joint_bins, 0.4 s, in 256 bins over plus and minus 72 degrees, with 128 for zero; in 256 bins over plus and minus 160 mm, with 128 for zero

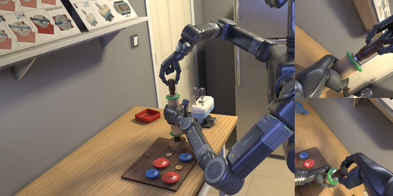R joints 117 42 -95 112 79 -79 66, 469 -132 347, -1 0 -100, 100 8 -1, 23, tips 15 29 124, 24 66 125, 6 67 125, -10 40 58, -21 40 53. L joints 44 17 -67 96 -7 -13 142, 469 -168 217, -5 -100 0, -100 5 -1, 5, tips 15 -31 122, 20 -57 123, 5 -45 119, -12 -52 120, -28 -81 110. Torso joints 341. Base. Camera 196 1092 751, 29 -89 -35, -96 -26 -12

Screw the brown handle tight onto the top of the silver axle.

141 97 108 106 148 93 210 20 128 127 128 128 128 128 128 129 128 127 129 127 128 129 127 128 128 128 128 128 128 128 0 128 128 128 128 128 128 128 128 128 128 128 128 128 128 128 128 128 128 128
